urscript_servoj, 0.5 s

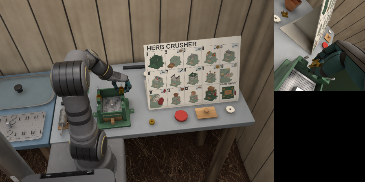R joints 12 2 12 127 -44 62 118, 372 -106 137, 0 0 -100, -4 -100 0, 16, tips 13 22 105, 17 51 106, 3 52 105. Torso joints 531. Base. Camera -371 -164 956, 66 0 -75, -6 -100 -5
servoj([0.2127, 0.0294, 0.2154, 2.2197, -0.7621, 1.0779, 2.0530])
rq_move(203)
set_thumb([0.013, 0.022, 0.105])
set_index([0.017, 0.051, 0.106])
set_middle([0.003, 0.052, 0.105])
set_torso([0.531])
set_base([0.000, 0.000, 0.0000])

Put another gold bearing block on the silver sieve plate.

servoj([0.2681, 0.0774, 0.1738, 2.1492, -0.6260, 1.0469, 1.8090])
rq_move(249)
set_thumb([0.015, 0.038, 0.101])
set_index([0.017, 0.038, 0.102])
set_middle([0.003, 0.049, 0.104])
set_base([0.000, 0.000, -0.0002])
